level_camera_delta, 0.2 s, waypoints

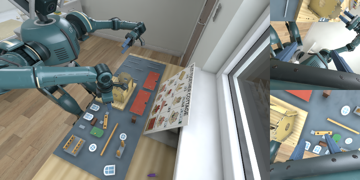R -109 529 356, 0 100 2, 26 2 -97, 56. L -59 461 766, -58 43 -69, 10 -80 -59, 100. Base. Camera 679, 4 76 65, 100 -5 0

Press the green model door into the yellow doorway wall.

R455551424500553501500 L500500500 B500500500
